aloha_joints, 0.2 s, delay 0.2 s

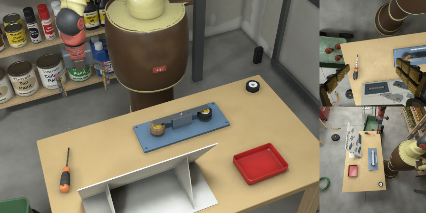R joints 40 11 28 102 0 38 -40, 423 -325 250, 0 0 -100, 0 100 0, 132. Torso joints 384. Base. Camera 1492 -328 1166, -70 17 -70, 28 96 -4
[0.694, 0.199, 0.493, 1.787, 0.002, 0.662, -0.696, 1.00, 0.384, 0.000, 0.000, 0.000]

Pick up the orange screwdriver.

[0.688, 0.241, 0.492, 1.744, -0.005, 0.653, -0.439, 0.70, 0.384, 0.000, 0.000, 0.000]
